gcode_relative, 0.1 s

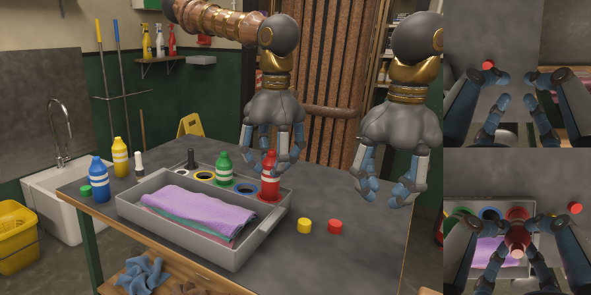R 636 134 129, 0 0 -100, 71 70 0, 38, tips 0 -30 179, 31 -1 178, -1 28 178, -27 0 178. L 622 371 129, 0 0 -100, -70 71 0, 39, tips 0 29 179, 29 0 179, 0 -29 179, -30 0 179. Base. Camera 1231 398 428, -77 -52 -37, -56 83 0

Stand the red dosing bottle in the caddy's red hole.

T1 G91 G1 X0.2 Y0.1 Z-3.3 A0.0 B0.0 C0.0 S22.9
